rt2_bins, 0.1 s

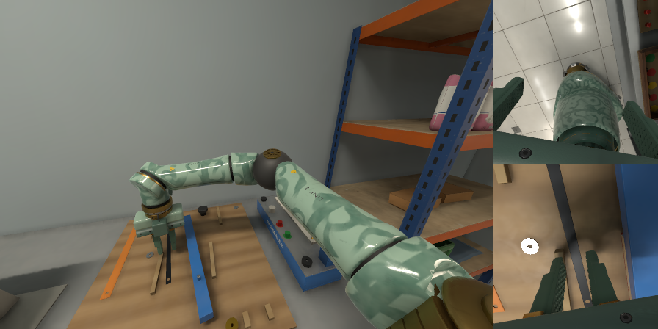R 635 -165 40, 0 0 -100, -37 -93 0, 24. L 331 350 63, -7 -1 -100, 49 -87 -3, 110. Base. Head -46 20. Camera 221 -67 424, 65 -67 -35, -72 -70 0

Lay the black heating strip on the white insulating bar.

0 133 126 124 128 126 126 199 128 128 128 128 128 128 0 128 128 128 128 128
